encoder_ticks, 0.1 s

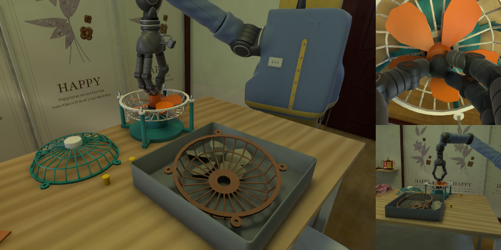R joints 135 42 -123 107 -80 30 145, 718 -298 166, 0 0 -100, 100 6 0, 18, tips 0 -22 177, 15 19 178, -15 19 178. Torso joints 459. Base. Camera 1295 236 384, -75 -51 -43, -56 83 -1
3585,2524,645,3269,1133,2390,3694,18,0,-22,177,15,19,178,-15,19,178,459,0,0,2048

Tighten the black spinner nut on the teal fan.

3612,2510,602,3271,1168,2407,3876,4,0,-12,173,15,13,176,-15,11,175,458,0,0,2048
